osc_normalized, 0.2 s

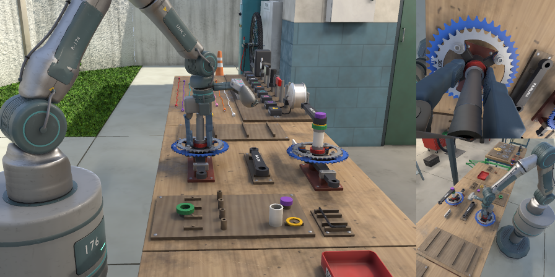R 341 421 70, 7 3 -100, 95 30 7, 42. Base. Camera 680 -838 513, -24 92 -32, 97 26 0

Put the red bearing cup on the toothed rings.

[0.000, 0.000, -0.002, -0.002, 0.003, 0.001, -0.27, 0.000, 0.000, 0.000]
